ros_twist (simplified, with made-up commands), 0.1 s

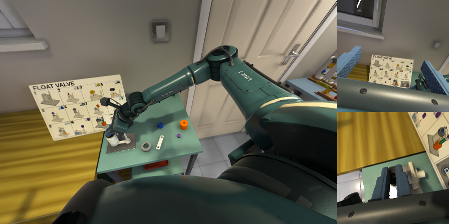R 479 31 116, 26 66 -70, 93 -36 1, 12. L 286 355 565, 92 -39 -7, -39 -92 -1, 110. Base. Head -30 45. Camera 99 -41 535, 61 -35 -71, -50 -86 0

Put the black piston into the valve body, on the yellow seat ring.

right_twist: {linear: {x: 0.002, y: -0.001, z: -0.021}, angular: {x: 0.00, y: 0.00, z: 0.00}}
right_gripper: {position: 0.007}
left_twist: {linear: {x: 0.000, y: 0.000, z: 0.000}, angular: {x: 0.00, y: 0.00, z: 0.00}}
left_gripper: {position: 0.110}
cmd_vel: {linear: {x: 0.000, y: 0.000}, angular: {z: 0.00}}
head: {pan: 0.00, tilt: 0.00}
